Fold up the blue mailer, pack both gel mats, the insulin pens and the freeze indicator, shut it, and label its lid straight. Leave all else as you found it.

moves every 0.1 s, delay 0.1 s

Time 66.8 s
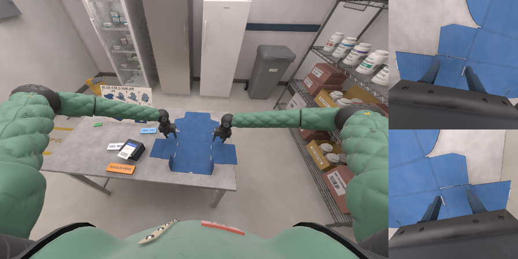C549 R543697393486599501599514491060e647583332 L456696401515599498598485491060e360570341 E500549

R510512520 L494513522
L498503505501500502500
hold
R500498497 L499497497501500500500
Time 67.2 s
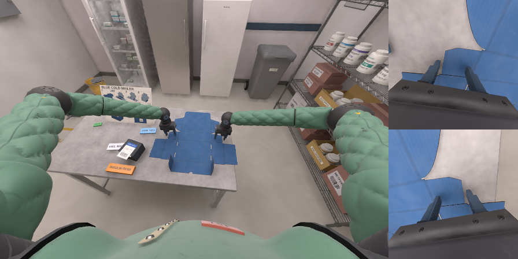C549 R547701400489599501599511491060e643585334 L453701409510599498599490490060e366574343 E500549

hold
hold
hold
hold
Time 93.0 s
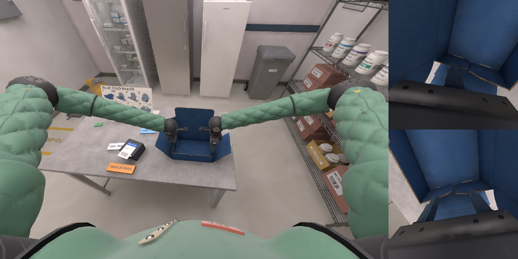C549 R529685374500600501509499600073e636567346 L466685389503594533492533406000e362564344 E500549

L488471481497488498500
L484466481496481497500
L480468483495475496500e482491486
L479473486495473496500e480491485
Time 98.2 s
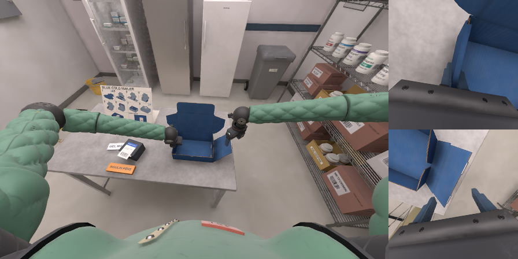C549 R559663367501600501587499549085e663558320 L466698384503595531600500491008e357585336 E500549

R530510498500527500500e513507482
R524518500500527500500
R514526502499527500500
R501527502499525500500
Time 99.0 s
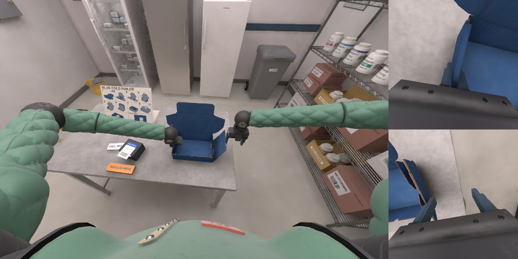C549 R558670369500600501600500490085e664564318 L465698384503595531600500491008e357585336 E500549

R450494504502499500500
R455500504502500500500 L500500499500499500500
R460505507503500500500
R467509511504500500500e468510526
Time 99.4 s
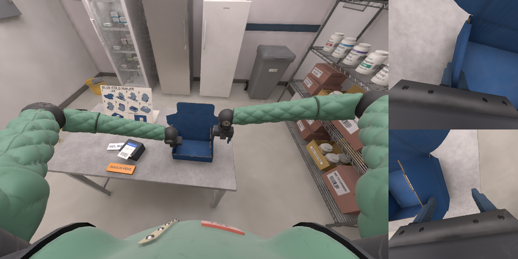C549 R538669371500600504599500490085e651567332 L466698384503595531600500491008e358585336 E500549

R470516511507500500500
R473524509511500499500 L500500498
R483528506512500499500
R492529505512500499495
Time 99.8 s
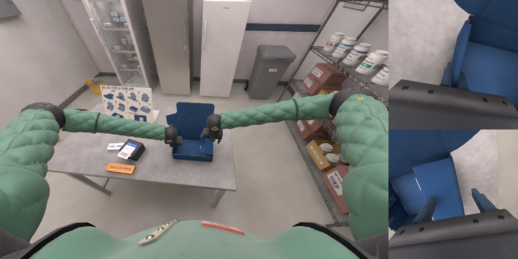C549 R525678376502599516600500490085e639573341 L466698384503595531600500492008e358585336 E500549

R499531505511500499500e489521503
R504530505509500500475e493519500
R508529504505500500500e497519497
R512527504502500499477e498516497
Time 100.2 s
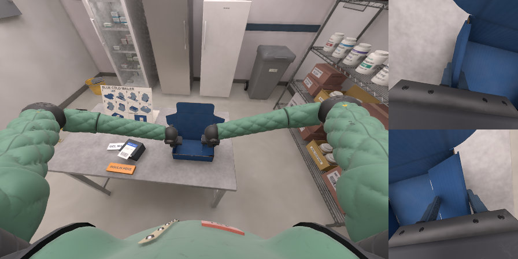C549 R525691378502595530600500491060e635581342 L466698384502595531600500492008e358585336 E500549

R510517503e499509498
R508510500501500500495e500506498
R508505498e501503498
R508502497
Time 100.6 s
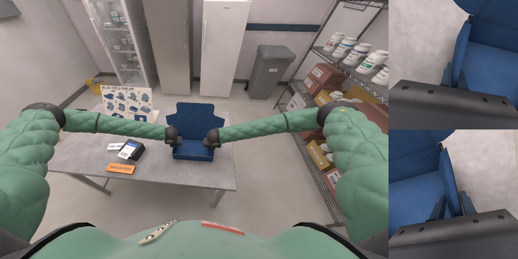C549 R529698379503595531600500491036e636586340 L466698384502595531600500492008e358585336 E500549

hold
R502499499
hold
hold
R506499501500499500500 L500500499500500500511
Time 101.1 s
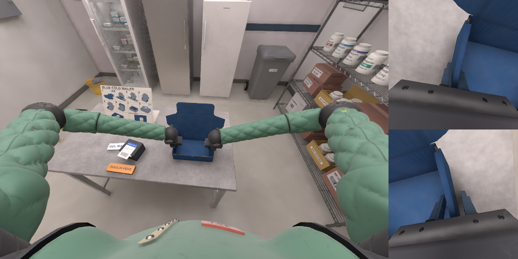C549 R531699379502595531600500491036e637586339 L466698384503595531600500492008e358585336 E500549

R510500502500499499494 L499501499500500500522
R510500501500500498500 L494502502500500502500
R506500500500500497500 L488503504500499504500
R505501499500501496500 L488503503500498503500
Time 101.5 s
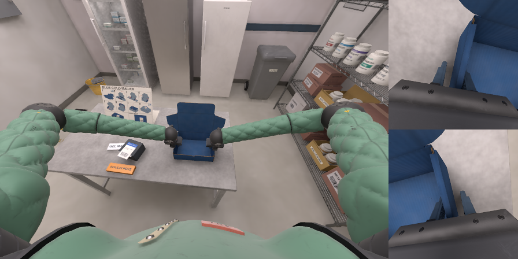C549 R533699380503595531600499491031e639585338 L465699384502595531600501492031e358586336 E500549

R508503499499501496500 L488505502500498503500
R508508498 L489510501
R506513499 L491515501
R505519499e491509504 L492520501e510509505
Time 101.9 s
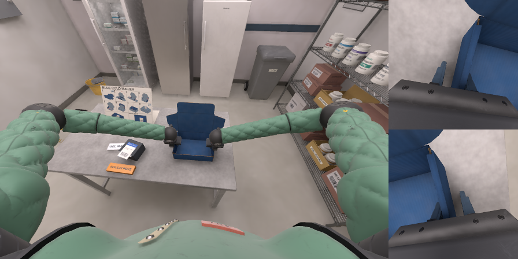C549 R534700380505595531600497491032e638586340 L463699386500595531600502493033e357586336 E500549

R504520499e490509505 L493521501e511508506
R504518500 L493519501
R503517500 L494518501
R502517501 L494518502
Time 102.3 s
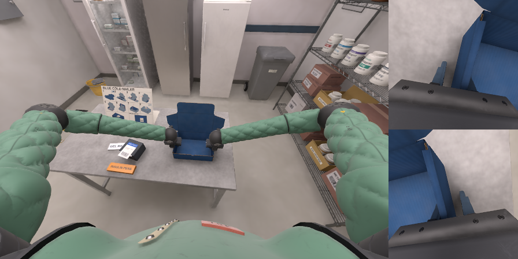C548 R533702382504595530600498491031e637587342 L463702387501595531600501493032e359587338 E500549

R502517501 L495518502
hold
R502516502503501496500
R502516502
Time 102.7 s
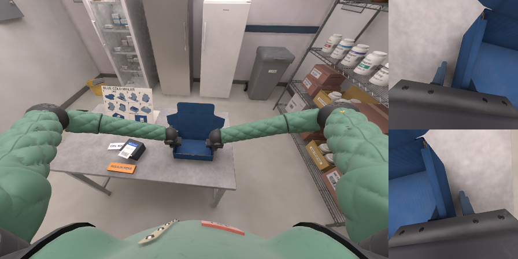C548 R533702382504596528600498492030e637587343 L464702388501596529600501493031e359587340 E500549

hold
R501516502 L496516503
R499516502 L497516503
L498516503
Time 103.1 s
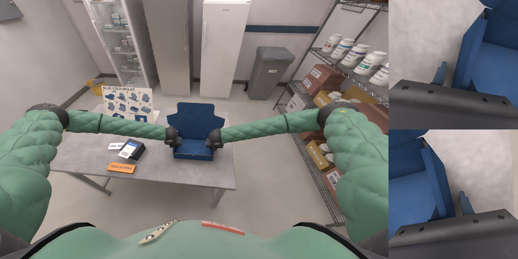C548 R533702382504596528600498492030e637587343 L464702388501596529600501493031e359587340 E500549

hold
hold
hold
R502516504 L499516504
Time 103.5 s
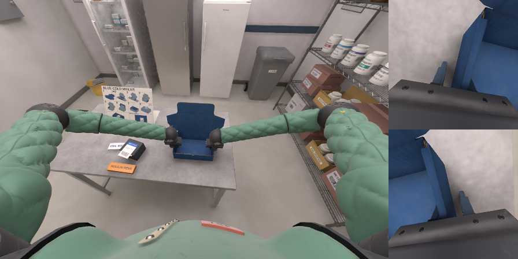C548 R533702382503596528600499492030e637587343 L464702388501596528600501492031e359587340 E500549

R503516505 L500516505
L501516506
R503516505
hold
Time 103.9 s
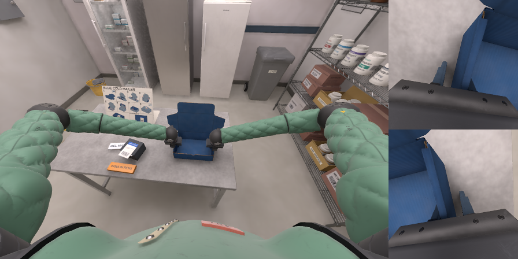C548 R534702383504596528600498492030e637587343 L464703388501596528600501492030e360588341 E500549

hold
hold
hold
hold
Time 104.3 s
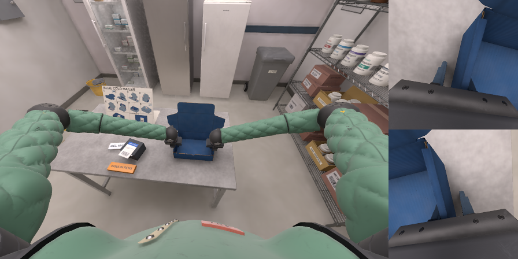C548 R534702383504596528600498492030e637587343 L464703388501596528600501492030e360588341 E500549

hold
hold
hold
hold
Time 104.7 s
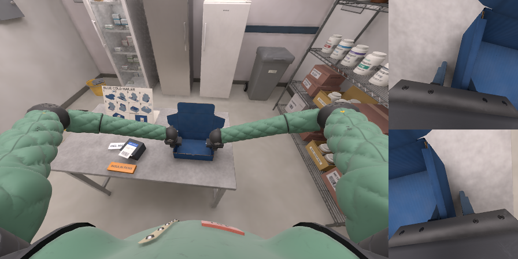C548 R534702383504596528600498492030e637587343 L464703388502596529600501492030e360588341 E500549

hold
hold
hold
R502508505503501498500 L501507505
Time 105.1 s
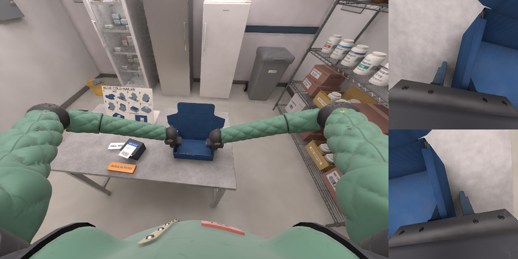C548 R534702383504596528600498492030e637587343 L464703388502596529600501492030e360588341 E500549

R502501505 L501500505503498503500
R503500504 L502499505
hold
R502508498e493503504 L500506498
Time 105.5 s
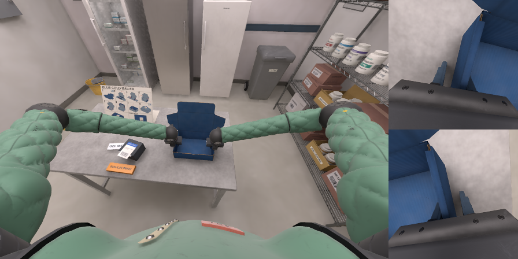C549 R534701381505596529600498492030e638586339 L465701387501596529600502492031e359587337 E500549

R501514497 L500512497
R501516497 L500515497
R501517497 L500517497e510510504
R501517498
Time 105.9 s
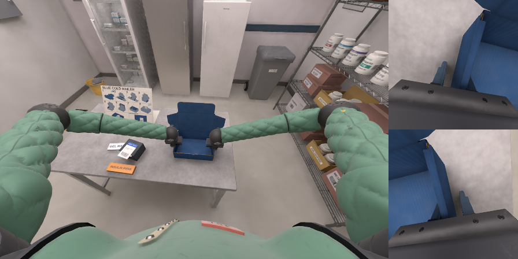C549 R534702382504596528600498492030e637586341 L465702388501596528600501493031e360588338 E500549

hold
hold
hold
hold
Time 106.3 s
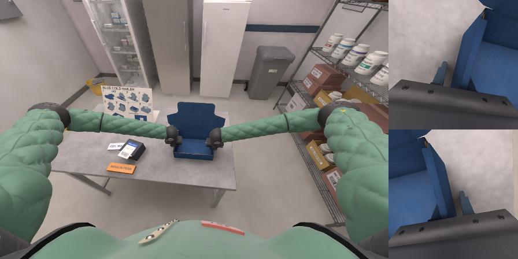C549 R534702382504596526600499492030e637586341 L465703388501596527600501493030e360587339 E500549

R504506502
R505498504505501496500
R507496504505501495500
R508498504
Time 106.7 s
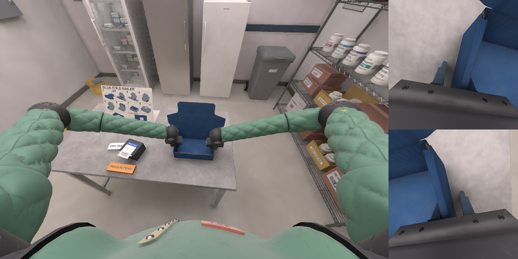C549 R535701382506596528600497491030e637585341 L465702387501596526600501493030e361586339 E500549

R507502501
R506505501
R505510501e494505503
R505515501
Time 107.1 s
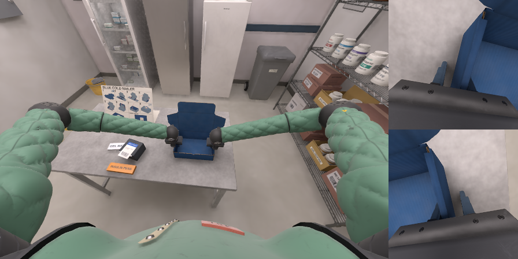C549 R535701383507595529600496491031e638585341 L465702387501596527600501493031e361587339 E500549

R505517501
R504517501501501498500
R504517501
R504517502
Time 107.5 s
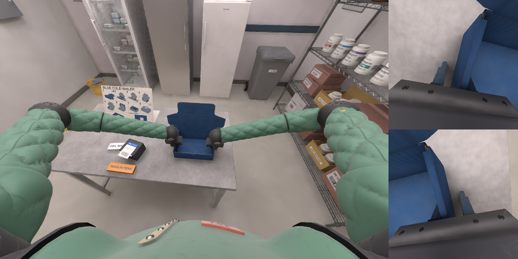C549 R535702383506596529600496491030e637586342 L465702388501596527600501493030e361587340 E500549

hold
hold
hold
hold
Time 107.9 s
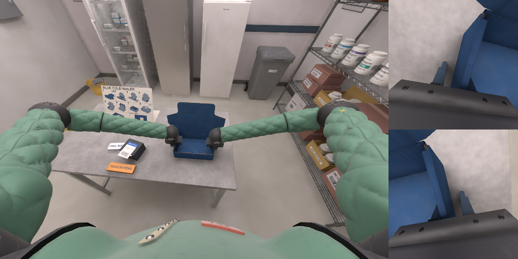C548 R535702383506596528600496491030e637586342 L465702388501596526600501493030e361587340 E500549

hold
R502516503504500499500
R500516504504500500500
hold
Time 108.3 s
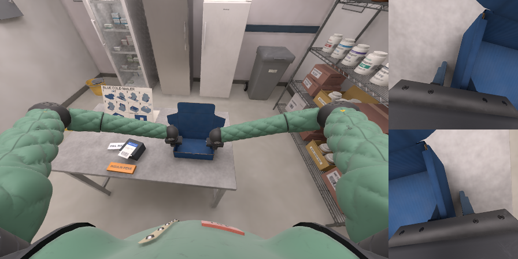C548 R534702384505596528600497491030e637586342 L465702388501596526600501493031e361587340 E500549

R501514504 L500514499
R502510504 L500509502
R502504503503500498506 L501504505506500502505
R501498503503500500500e498499501 L503497506505500500500
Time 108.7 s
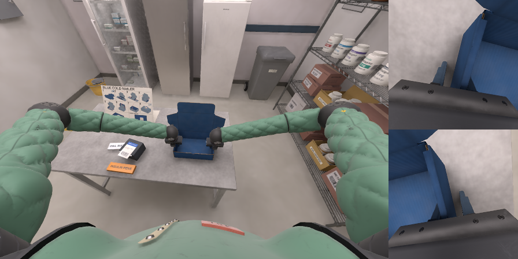C549 R534702383504596528600498492030e637586342 L465702388501596527600501493030e361587340 E500549

R499493503503500501500 L503493504504500499500
R497489500 L504489500
R495488497502500500500 L505488497502500500500
R496492497 L504491496
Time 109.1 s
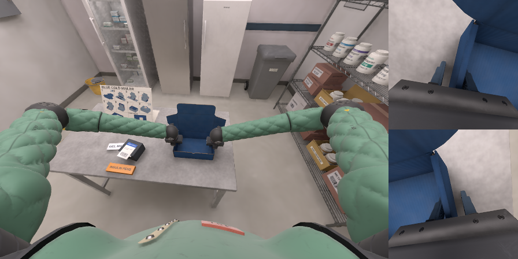C549 R533699382503595530600500492036e638584338 L466699387502595530600500492035e359586336 E500549

R499497497
hold
hold
hold
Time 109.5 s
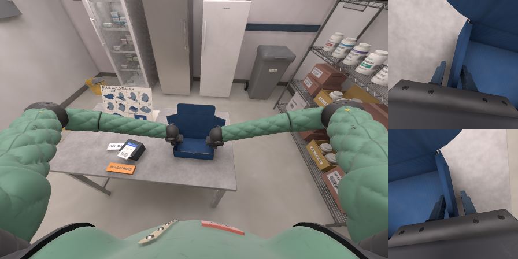C549 R533698382503595531600500492036e639584339 L467698388502595531600500492035e359585337 E500549

hold
R500501499 L500500499
L500501499
hold
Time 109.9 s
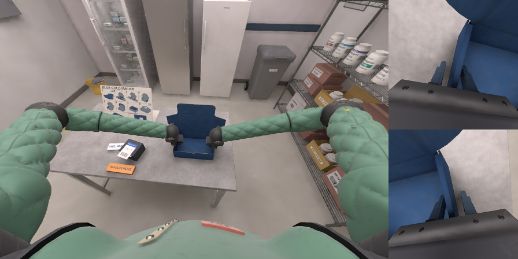C549 R533698382503595531600500492036e638584339 L467698387502595531600500492035e359586337 E500549

hold
hold
R500492501500500500504 L500492501500500500505
R501481502499500500500 L501481502499500500500e501488505
R500461495492500501500e504475504 L501461496493500501500e499474507
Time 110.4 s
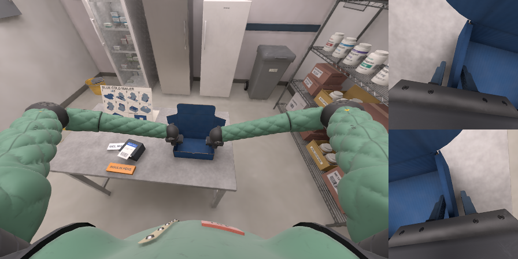C549 R533697382503595531600500492036e639584339 L467697388502595531600500492035e359585337 E500549

R498448487486500501500e505466504 L500447488487500501500e497466507
R498461490490500501500e503477503 L501460489490501501500
R499486495
L500499498499500500500
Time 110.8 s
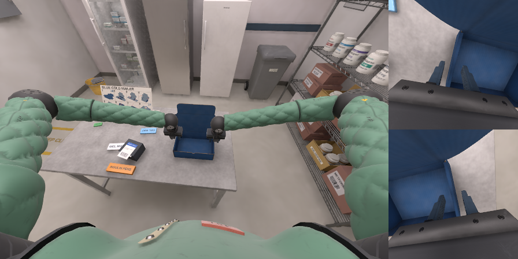C549 R532680380501598519600500492040e642572339 L467680385502598519600500492040e357573338 E500549

R500500500
hold
L500499499
hold
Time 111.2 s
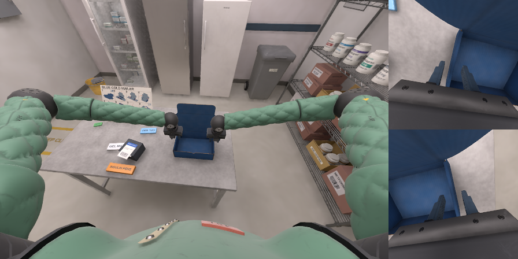C549 R532680380501598518600500492040e642572339 L467680385502598518600500492040e357573338 E500549

hold
hold
R500499499
R500498499 L500499499
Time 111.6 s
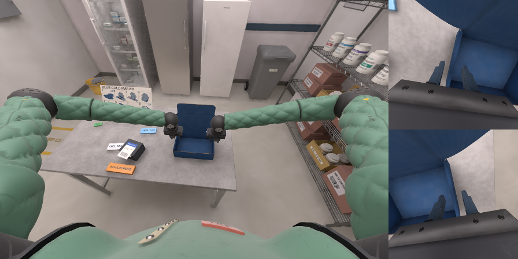C549 R532680380501598518600500492040e642572339 L467680385502598518600500492040e357573338 E500549

L500498499
hold
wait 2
R501499498
R502499497 L502499497 B501502500
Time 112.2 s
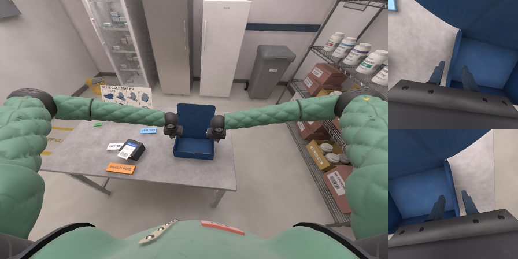C549 R532680380501598518600500492040e642572339 L467680385502598518600500492040e357573338 E500549

R504499496 L504499495 B503504500
R505499495 L506500494 B505506500
R507499493 L507500494 B506508500
R509500492 L509499493 B507509500
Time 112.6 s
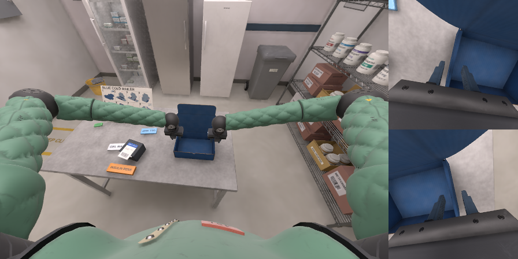C549 R534679379501598518600500492040e643572338 L468680384501598518600500492040e358573339 E500549

R510499490 L510498490 B508510500
R511498489 L511499489 B509511500
R511499490 L511499489 B509512500
R511499490e506498495 L511499490 B509512500
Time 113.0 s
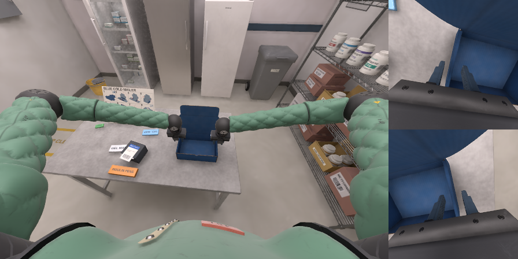C549 R538680375501598518600500492040e648572334 L473680380502598518600500492040e360575340 E500549

R510499490 L510499490 B509511500
R510498491 L510499490e511502507 B508510500
R510499491 L510499491 B507510500
R508499492 L508499492 B507509500
